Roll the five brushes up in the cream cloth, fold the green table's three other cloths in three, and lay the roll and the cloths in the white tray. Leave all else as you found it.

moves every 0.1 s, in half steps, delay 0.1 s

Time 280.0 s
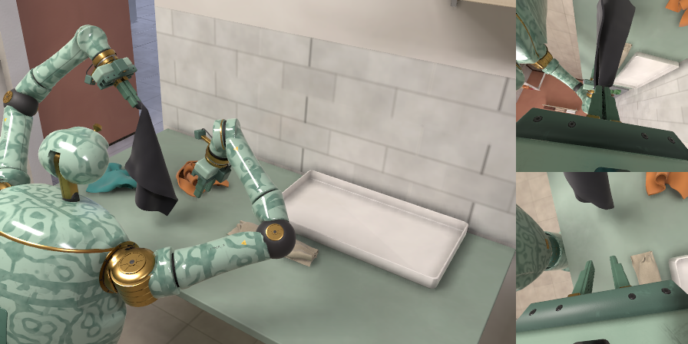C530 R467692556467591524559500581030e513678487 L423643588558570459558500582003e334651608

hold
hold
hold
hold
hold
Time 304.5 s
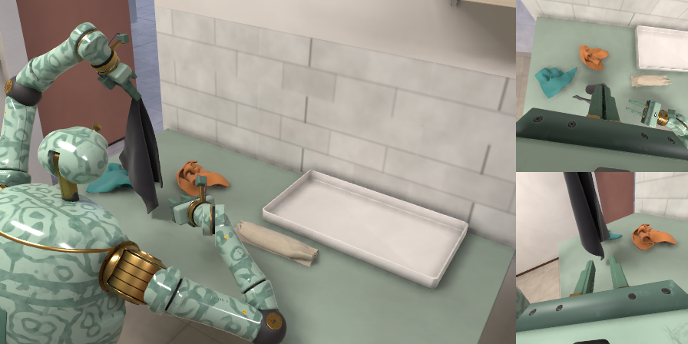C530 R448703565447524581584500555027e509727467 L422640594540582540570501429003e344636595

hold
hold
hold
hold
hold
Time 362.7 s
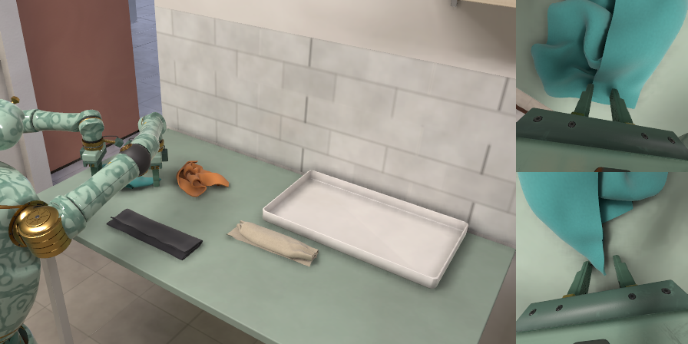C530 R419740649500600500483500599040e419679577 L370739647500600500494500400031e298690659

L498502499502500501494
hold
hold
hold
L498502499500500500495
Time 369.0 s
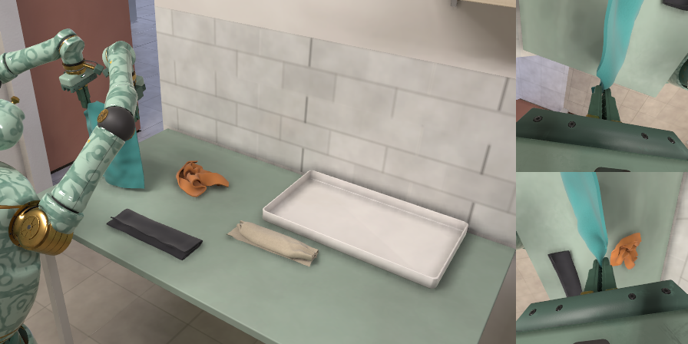C530 R410671632510598518548479585004e414640553 L367671655509598515448518416004e295646642

R491450488505514496500 L502450507506508495500
R493468492503510500500 L502466504505506496500
R498484496 L502484501504504498500
L500494500
R498498499501500498500
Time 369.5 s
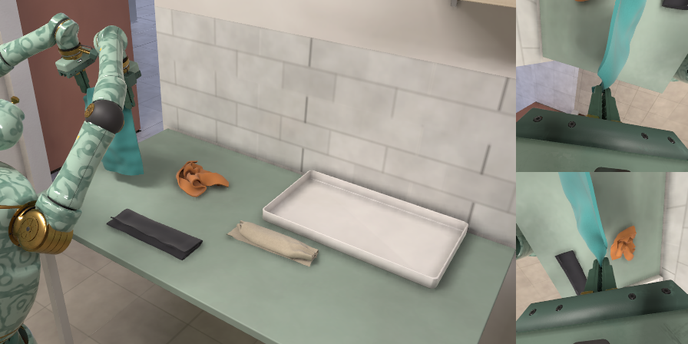C530 R408660629514597520556476579004e409636552 L368661657514597520444524421004e297641636

hold
hold
hold
hold
hold
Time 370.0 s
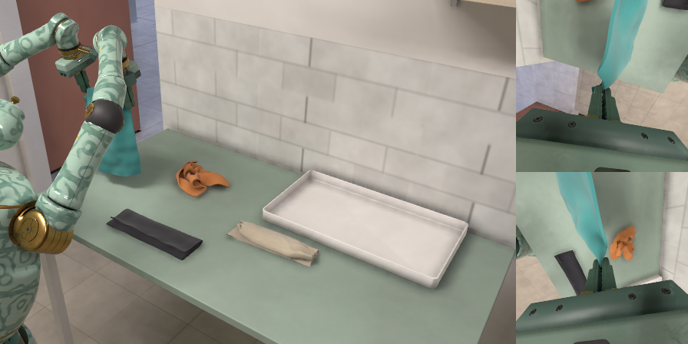C530 R408660629514597520556475579004e409636552 L368660657514597520444524421004e297641636

hold
hold
hold
hold
hold
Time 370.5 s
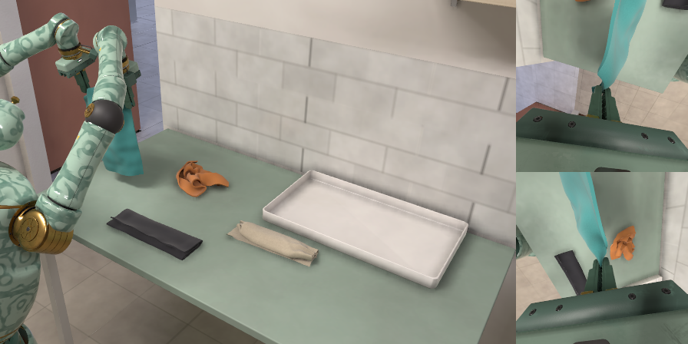C530 R408660629514597520556475579004e409636552 L368660657514597520444524421004e297641636

hold
hold
hold
hold
hold
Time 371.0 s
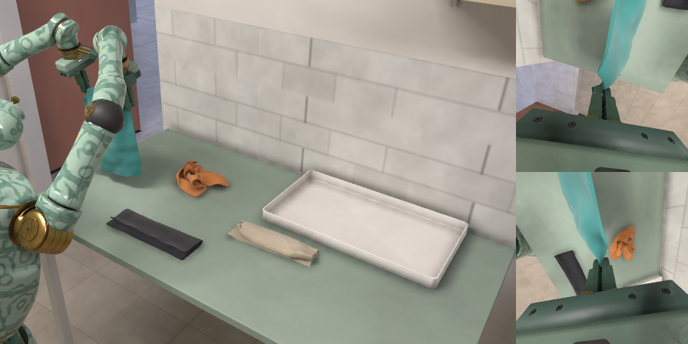C530 R408660629514597520556475579004e409636552 L368660657514597520444524421004e297641636

hold
hold
hold
hold
hold
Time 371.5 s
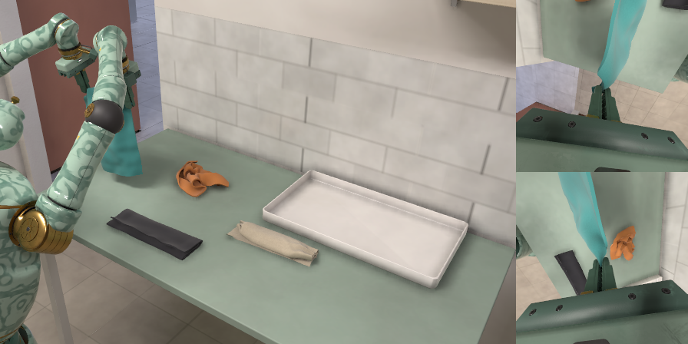C530 R408660629514597520556475579004e409636552 L368660657514597520444524421004e297641636

hold
hold
hold
hold
hold
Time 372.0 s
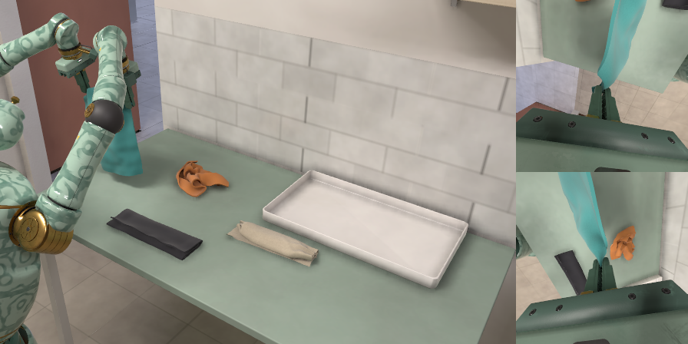C530 R408660629514597520556475579004e409636552 L368660657514597520444524421004e297641636

hold
hold
hold
hold
hold
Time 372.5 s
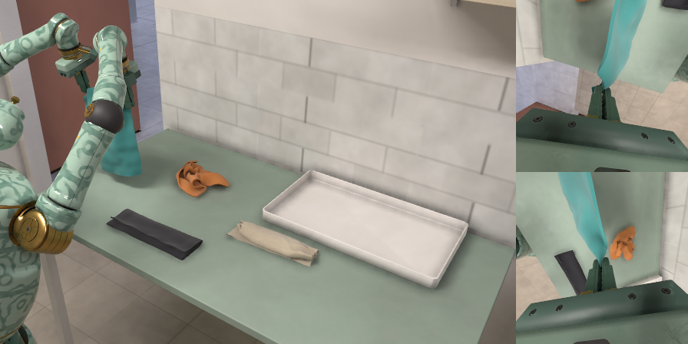C530 R408660629514597520556475579004e409636552 L368660657514597520444524421004e297641636

hold
hold
hold
hold
hold
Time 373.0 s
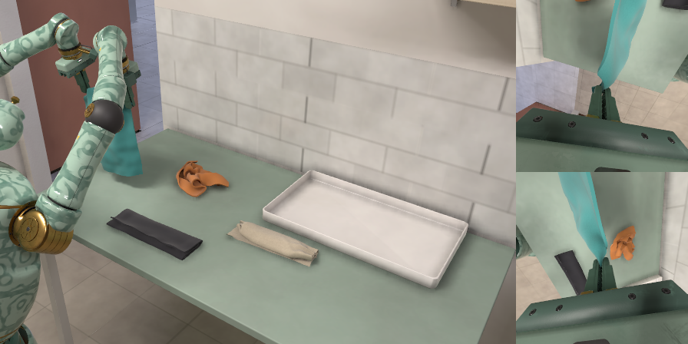C530 R408660629514597520556475579004e409636552 L368660657514597520444524421004e297641636

hold
hold
hold
hold
hold
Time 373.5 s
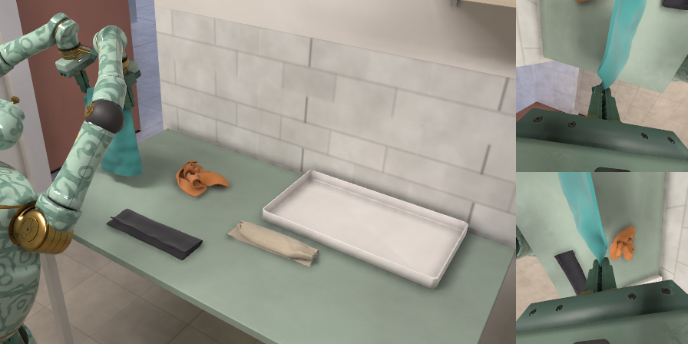C530 R408660629514597520556475579004e409636552 L368660657514597520444524421004e297641636

hold
hold
hold
hold
R501498498
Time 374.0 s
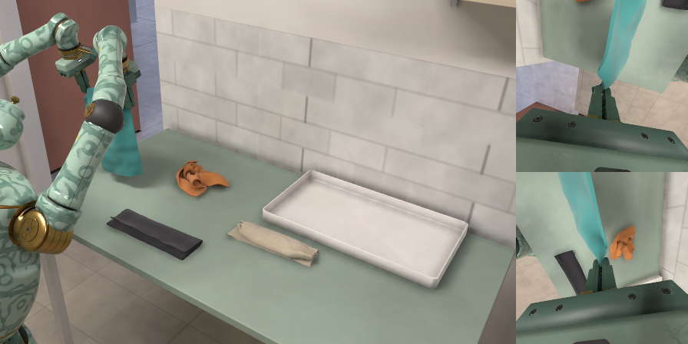C530 R408660629514597520556475579004e409636552 L368660657514597520444524421004e297641636

R502498497 L497498500
R504498495 L496498502
R504498495 L496498502
L494500501
R502498497 L494500501
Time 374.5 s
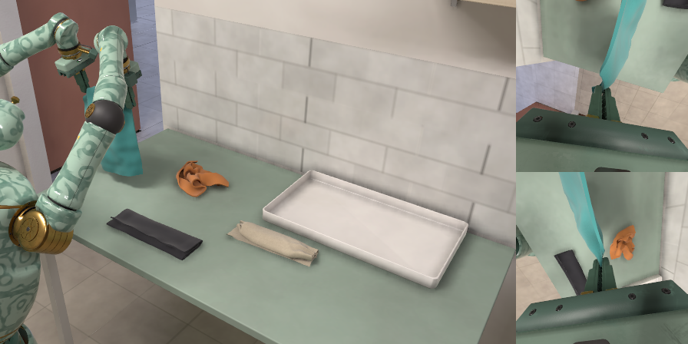C530 R409660629514597520556475579004e409636551 L368660658514597520444524421004e296641637

R504498495 L496498502
L496498502e498506506
R504500495 L494498501
R504500495 L493500502
R497498500 L501498498
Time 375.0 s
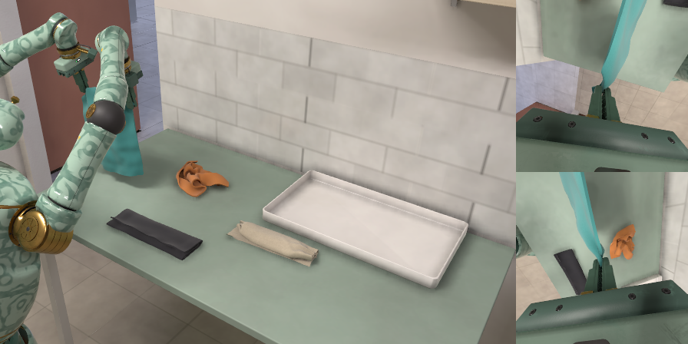C530 R410660628514597520556475579004e410636550 L367661659514597520444524421004e295642638

hold
L500498497
hold
R500498497
hold
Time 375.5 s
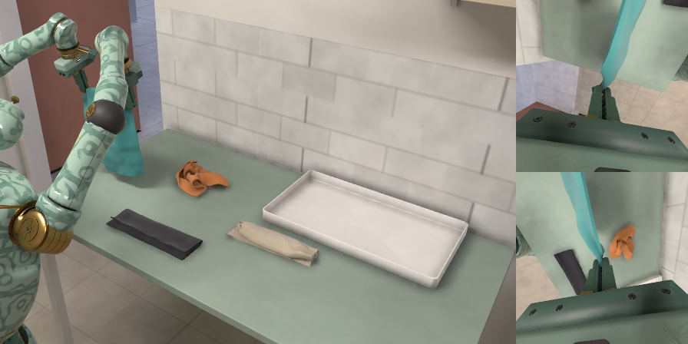C530 R410660628514597520556475579004e410636551 L367661658514597520444524421004e296642638

R498498499
L500498497
R497498500
L501498498
hold
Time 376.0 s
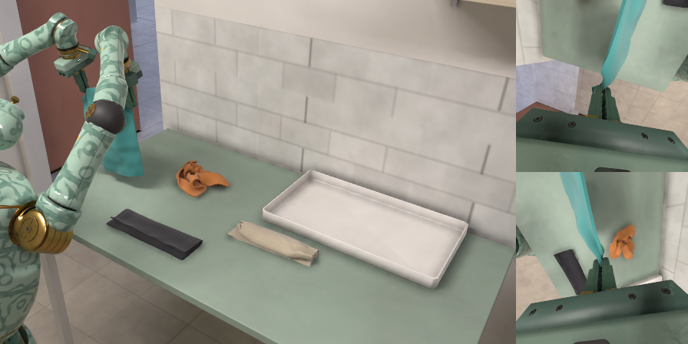C530 R410660628514597520556475579004e410636551 L367660658514597520444524421004e296642638

hold
hold
hold
hold
hold
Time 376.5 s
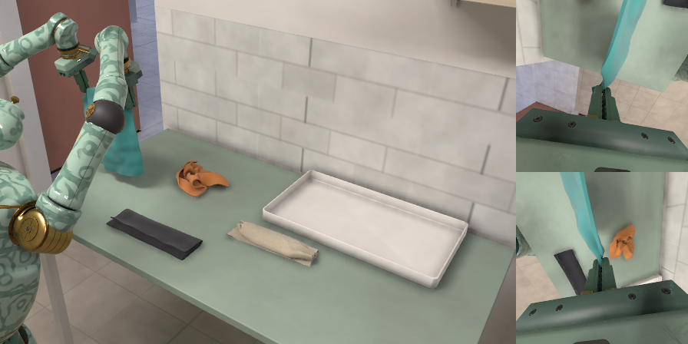C530 R409660628514597520556475579004e410636551 L367660658514597520444524421004e296642637

hold
hold
hold
hold
hold
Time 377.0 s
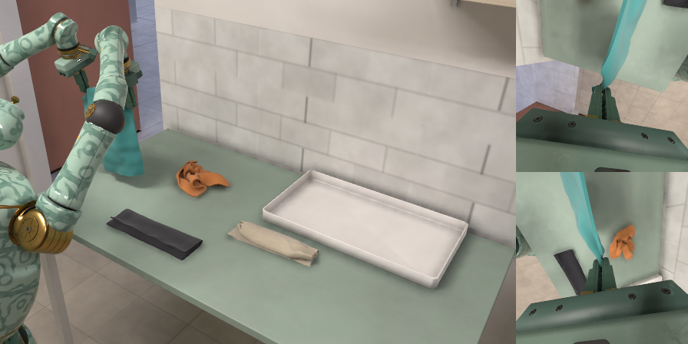C530 R409660628514597520556475579004e410636551 L367660658514597520444524421004e296642637

hold
hold
hold
R500500500 L500500500
R507504510501500498500 L506502509501500498500
R516508522502500497500 L514506521502500497500
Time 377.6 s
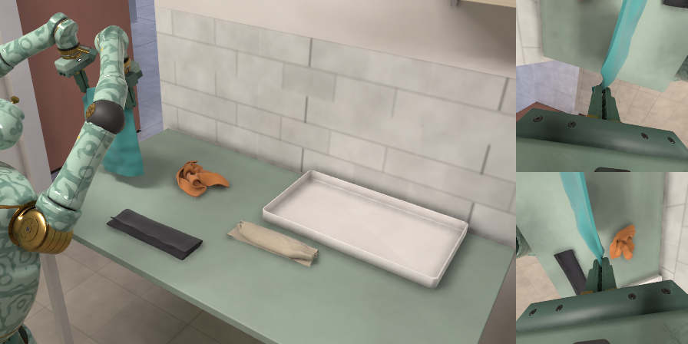C530 R410660629514597520556475579004e410636551 L367661659514597520444525421004e296642638

R523516532505502496500 L522516531505500496500
R527526538505502496500 L525526536505500496500
R523538532504500498500 L522536531505500496500
R514548521 L514546521
R505552506500500500500 L505550506500502500500
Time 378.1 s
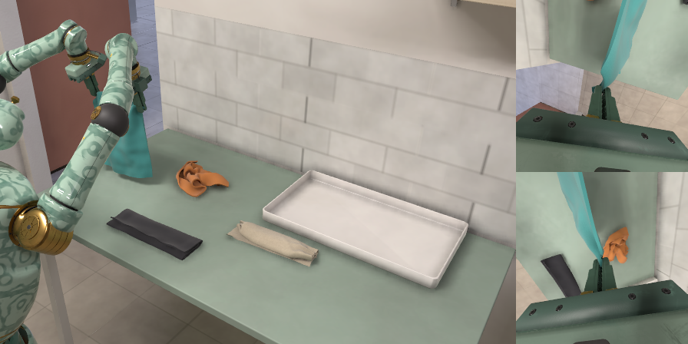C530 R416668637516596523556472578004e411640557 L373668667517596523445529422004e300646640

R498552496497500500500 L496552495496500502500
R486544479495500504500 L484546478495500504500
R473534462494500505500 L475536464494500505500
R468530453494500505500 L468530456494500505500
R468530453494500505500 L466532455492500504500
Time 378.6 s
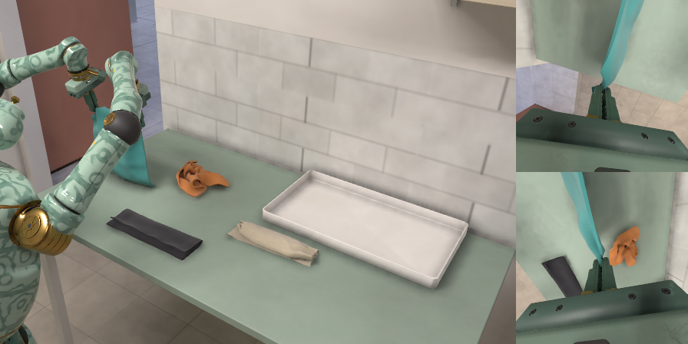C530 R413681633514597519556476579004e419644554 L370680662514597520444524421004e295652647

R468536456494500505500 L470536457492500504500
R470536457494500505500 L471536458494500505500
R471536456494500505500 L472536457494502505500
R470536457494500505500 L471538458495500504500
R471538458495500504500 L470538460495500504500
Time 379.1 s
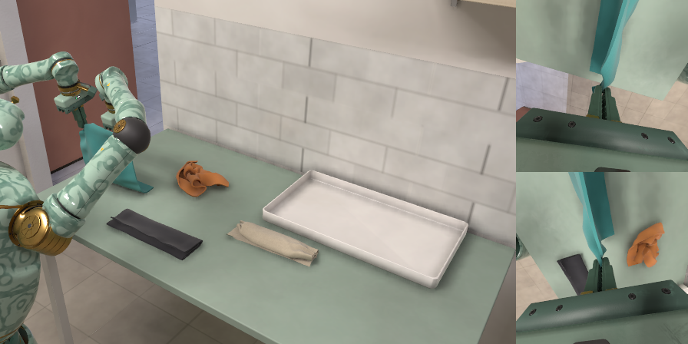C530 R405691621510598515557482580004e426646547 L362690651511598515443518420004e287657651

R471538458495502504500 L470538460494500505500
R471536458494500505500 L471536458494500505500
R471536458492500504500 L471538458494500505500
R472536461494500505500 L473538460495500504500e491532516
R470538460495500504500 L473540460495500504500e491530516
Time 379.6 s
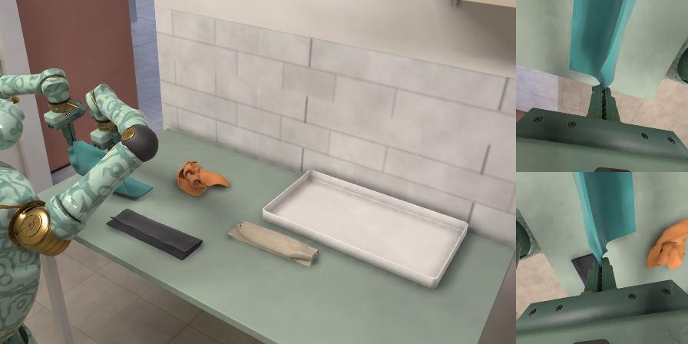C530 R397701611507599510558488581004e431649543 L354701640507599510443513419004e282663655

R471538458495500504500 L473538460494500505500e492528511
R471536458494500505500 L470536460494500505500
R471536458494500505500 L471538458495500504500
R472538461495500504500 L473538460495500504500
R473536460495500504500 L471536458495500504500
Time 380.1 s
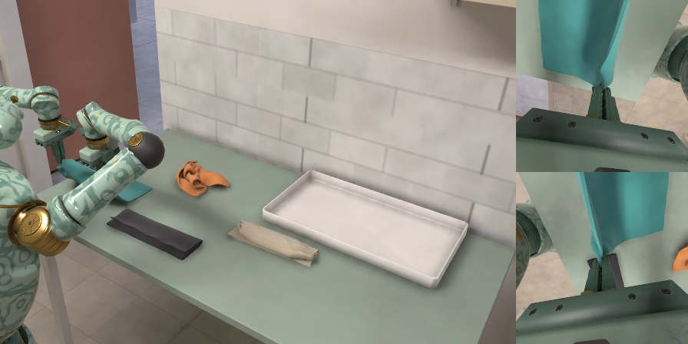C530 R389712600504600505558494581004e435653542 L347712629504600506442507419004e281671658

R470536457495500504500 L470536457495500504500
R470534457495500504500 L471534458495500504500
R472532461495500504500 L472532461495502504500
R478524469495500504500 L477526468495502504500
R484518475 L484518478496500502500
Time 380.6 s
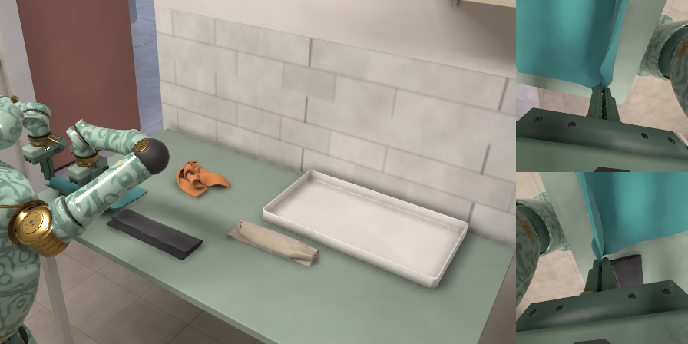C530 R382722589501600501558499581004e437658543 L339722619501600502442502419004e280678660

L491508488
R498500496
R498498499
L500500500499500502500
hold
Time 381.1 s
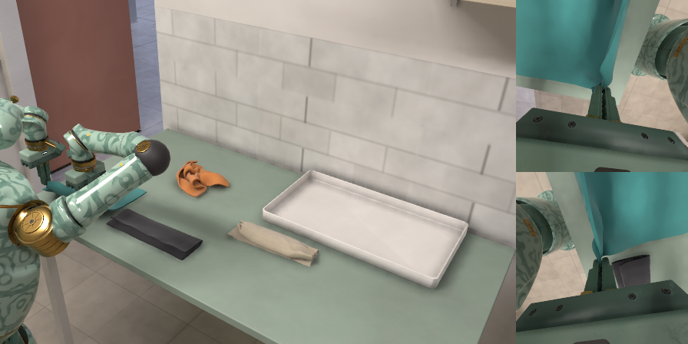C530 R380724587500600500558500581004e438659543 L338724617501600500442501419004e280680660

hold
R504500505498500503500 L502498504497500500500
R509500514494500505500e499500502 L506500512495500504500
R513502522490500507500 L511502518492500507500
R517502528490500507500 L515504524488500509500
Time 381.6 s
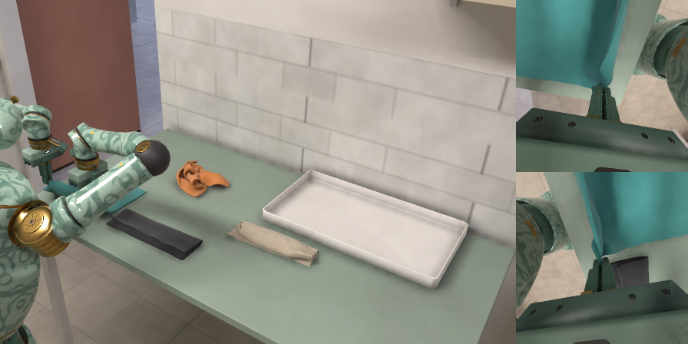C530 R382724589498600497558504581004e438659543 L339724618498600497442497419004e280680661

R517504528488500509500 L514506525488500509500
R517506528487500510500 L512508524487500510500
R515510526484500511500 L512510524484500511500
R515514526484500511500 L515514524484500511500
R514516525483500512500 L513518522484500511500
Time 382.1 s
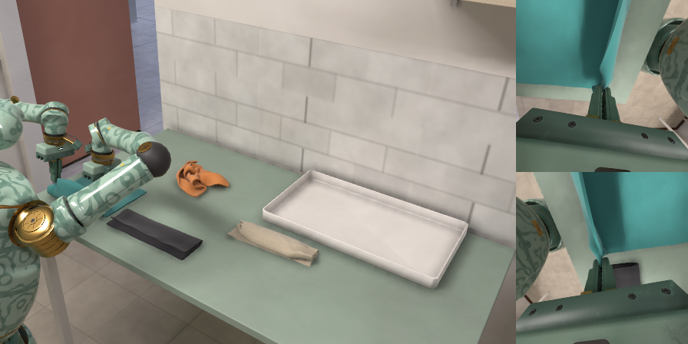C530 R386726597488598484557520580004e437663548 L343726625489598484443480420004e281682661

R513520522482500514500 L510520520483500512500
R509522522483500512500 L510520517480498513500
R508524519483500512500 L508522516480500513500
R508526516483500512500 L506524515483500512500
R508528513483500512500 L506524512483500512500
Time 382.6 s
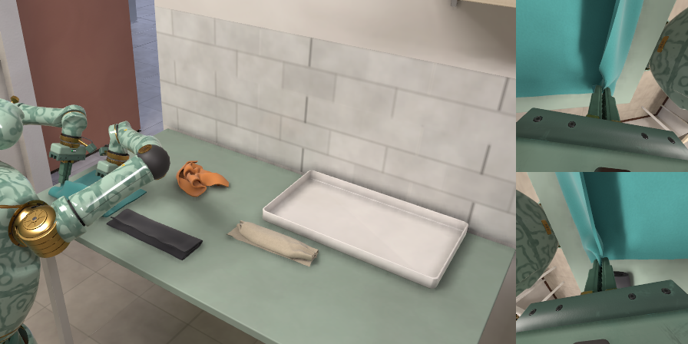C530 R389732603477592468553540575003e435669556 L346732631477592467447460425004e286686661

R506524509486500509500 L505522506486500509500
R504516505491500506500 L502514504491500506500
R500506503496500502500 L500506500
hold
hold
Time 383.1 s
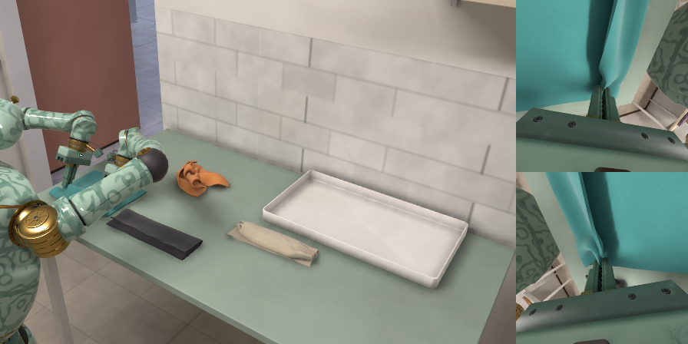C530 R391737605471587459550550571003e433674561 L347737632472587459449450429004e289688661

hold
hold
R500498497499500502509 L498498499499500502509
R500498497499500502510 L498498499500500503510
R500498500500500500504 L500498500500500503504
R502498501500500500497 L500498503500500500497
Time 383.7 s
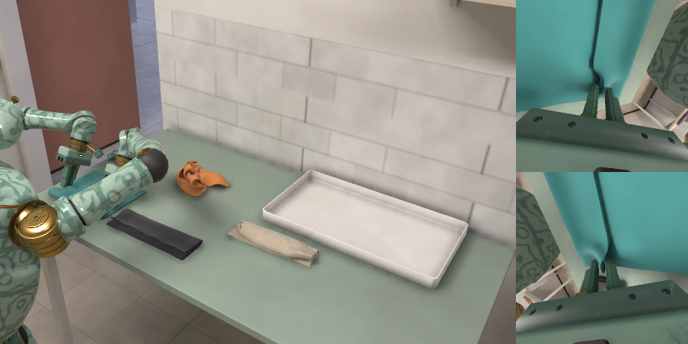C530 R391737605471586459550551570013e433675562 L347737632471587459450450429009e290688661

R502498501 L500498503
R503498502500502500503 L500498503500500500505
R505496504 L502496504
R506494505501500498500 L504494508
R510490510504498498500 L506490515504500498500
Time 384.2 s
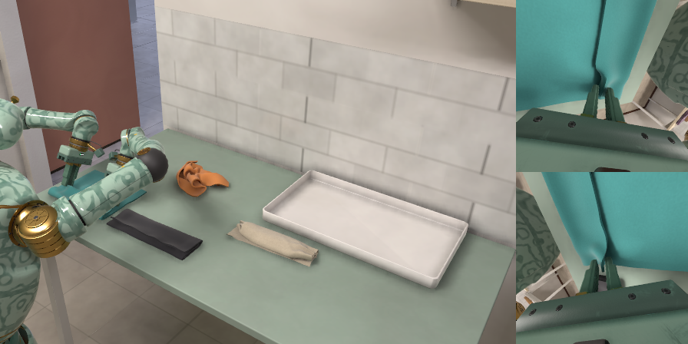C530 R392736606470586459550550570014e433674562 L347736634470586459450450430014e290688660

R514486518505500496510 L510486520506500495510
R521480526509500494500 L517478528509500494500
R526474532513500490507 L522474534512500491507
R531472538517500488500 L527472540517500488500
R532474544521500486504 L531474546521500486504
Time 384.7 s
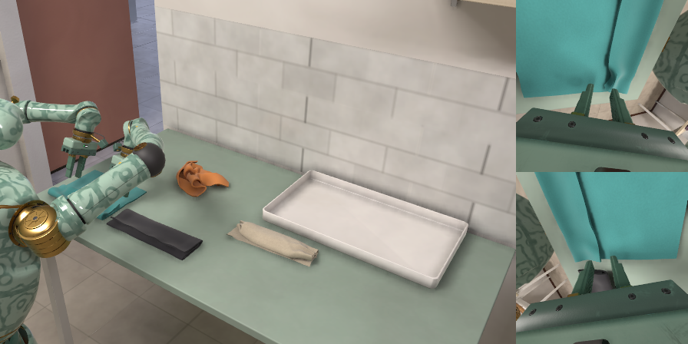C530 R397731613476591466553541574031e431671562 L352731641476591466447458426031e292683659

R532482547522500484500 L535482551524500485500
R531490548523500482504 L535490554525500484504
R527494548523500482500 L535494556523500482500
R524496545525500484500 L534494555523500482500
R519498534521500486500 L528496543521500486500
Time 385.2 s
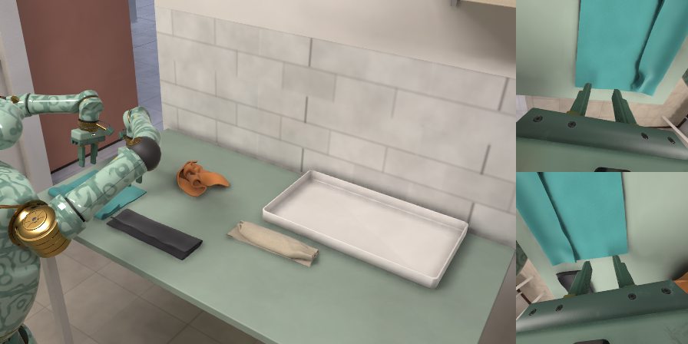C530 R406728626490599486557517580039e428667563 L362728656490599486443483420039e294678658

R513498522514500491500 L518498529514500491500
R506498512 L508498516
hold
L500500500501500498500
hold
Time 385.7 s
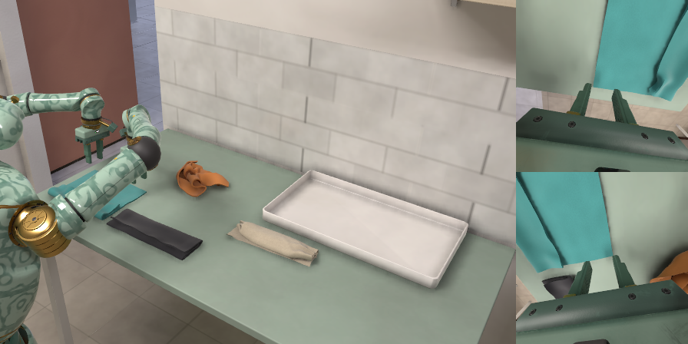C530 R408728631496600495558507581039e428667563 L365727662495600495442493419039e295678658

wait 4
R500500497
hold
L500498497
hold
hold
R499510502501500498500 L498510499
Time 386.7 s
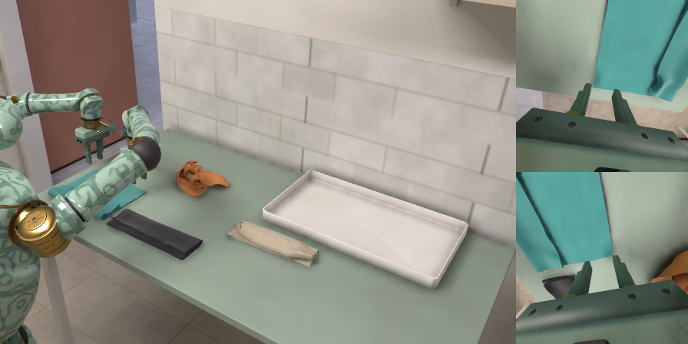C530 R408728631496600495558507581039e429667563 L365727662496600495442493419039e295678658

R498522503 L497522500
R497534508 L496534502
R498538509501502498500 L497540500501502498500
R498534506 L497538500
R499526502500500500500 L498528499
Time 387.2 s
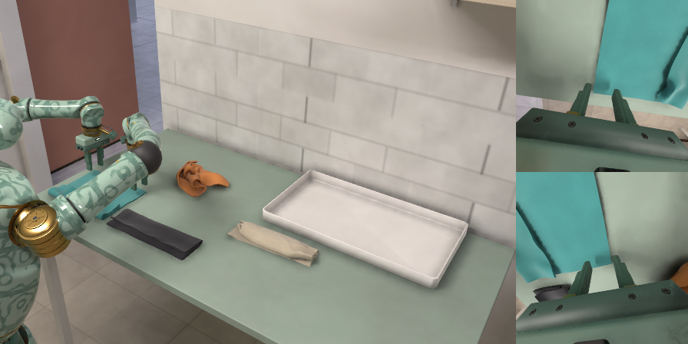C530 R408736633497600495558506581039e429671565 L365736662497600495442494419039e294682659

R500520500 L498518499
R501514498 L498514499
R500508497 L498508499
hold
hold
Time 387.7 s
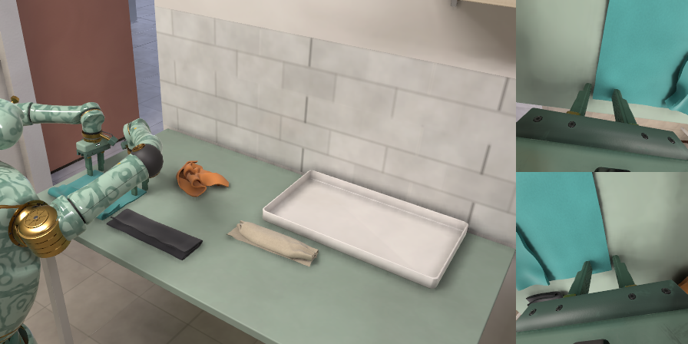C530 R408740633497600495558506581039e429674566 L364740662497600495442494419039e293685659

hold
R500500500 L498500499
L498502499
R498502499 L500504500
L500504500
R498502499 L500504497
hold
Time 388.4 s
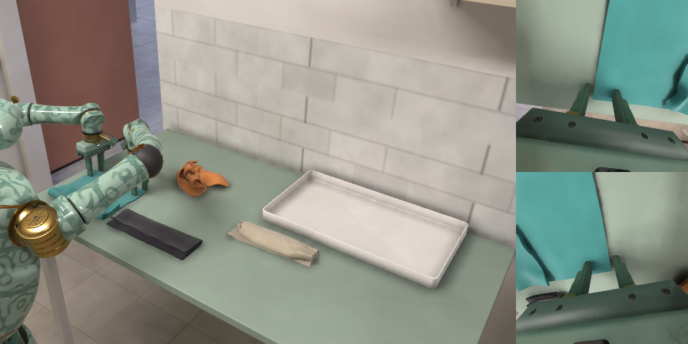C530 R408740633497600495558506581038e429674566 L364741662497600495442494419039e293685659

R500504500 L498504499
hold
R500502497500500500496 L498504499500500500496
R498502496 L498504496
R498502496501500498494 L496504495500500500494
R496504495 L496504495500500500494
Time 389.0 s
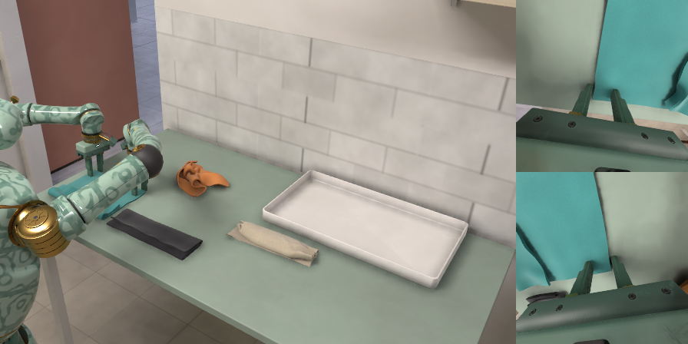C530 R408741632496600495558506581029e429674566 L364741661497600495442494419033e293686660

R496504495500500500494 L496504495500500500494
R496502495 L496504495500500500494
R496504495500500500494 L496504495500500500494
R495504494 L496504495500500500494
R496504495500500500494 L496504495500500500494
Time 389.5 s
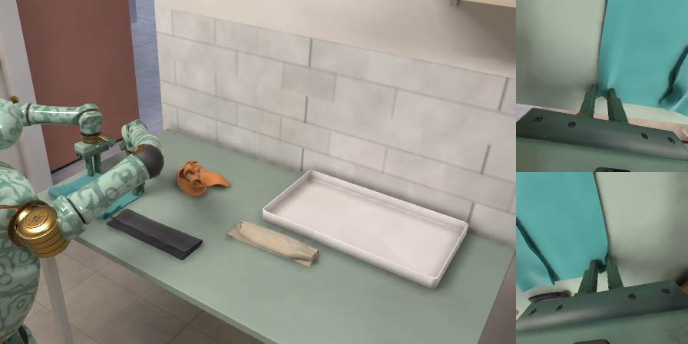C530 R407740631497600496558505581017e430674565 L363741660497600495442494419017e292686660

R496502495 L496504495500500500494
R496504495500500500496 L496504495502500501495
R495504494 L496504495502500501497
R495504494498500499497 L496504495500500500497
R496502495 L496504495
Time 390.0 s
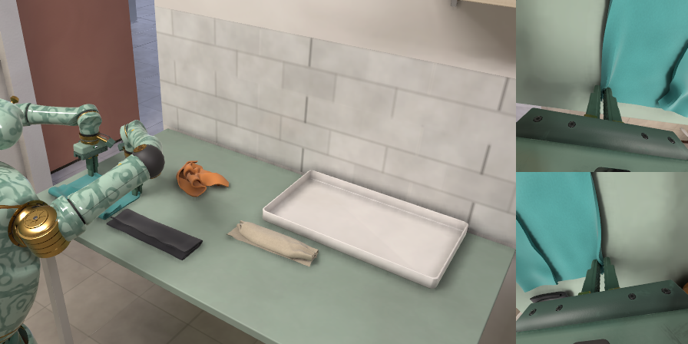C530 R406740630497600496558505581007e430673564 L363741659496600495442494419006e292685660

R496504495 L495504496500500500497
R498504496
R498502499500500500497
L498504499
hold
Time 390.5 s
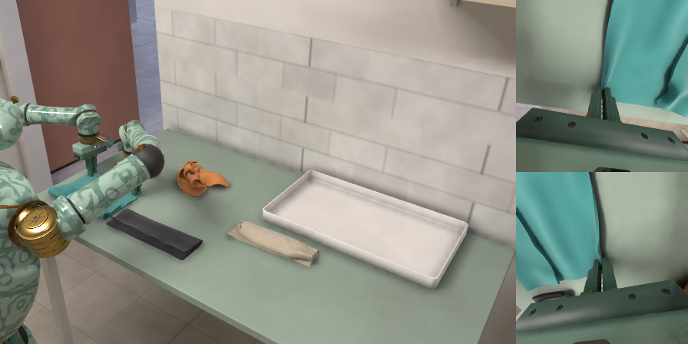C530 R406740629497600495558506581005e430673564 L362741659497600495442495419005e291686660

L498504499500500500504
hold
R500504500500500500504
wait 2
R498494499503500500500 L500494497
R497484498506498499500 L498482496503500500500
R495470494507498498500 L498468493505500496500
R492462491505500496500 L494460491506500495500
R490460487505500496500 L491458486506500495500
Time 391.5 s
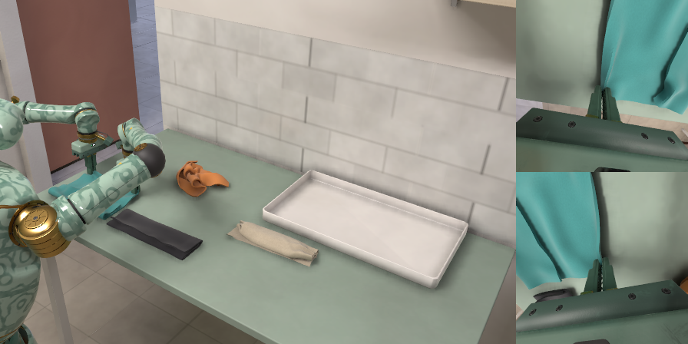C530 R405737629498600498558503582004e431671562 L362737658498600497442497419005e290683660

R488462483505500496500 L489462482505500496500
R484464478505500496500 L487466478504500498500
R482468474505500496500 L482468474504500498500
R480476470505500496500 L479476472505500496500
R477482468504500498500 L477482468505500496500
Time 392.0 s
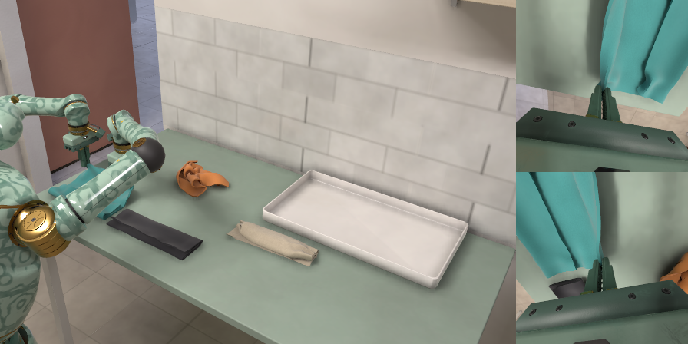C530 R402727624502600503558496581004e432664557 L359727653501600502442503419004e285678660

R475488466504500498500 L475488466505500496500
R476492465504500495500 L476492465505500496500
R476494465505500494500 L476494465505500496500
R476496465506500495500 L476496465505500496500
R475506466505500496500 L477504468506500495500
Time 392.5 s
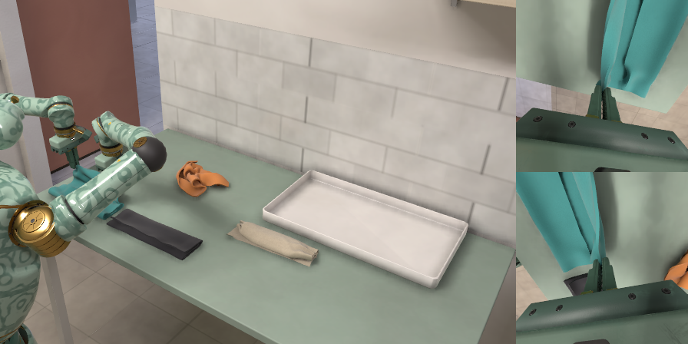C530 R395724615506600508558490581004e434661551 L352724644505600508442509419004e279677660

R477514468506500495500 L478514469506500495500
R478520469506500495500 L478520469506500495500
R479522472508500496500 L479522472506500495500
R479524472508500496500 L479524472505500496500
R480524473505500496500 L480526473505500496500
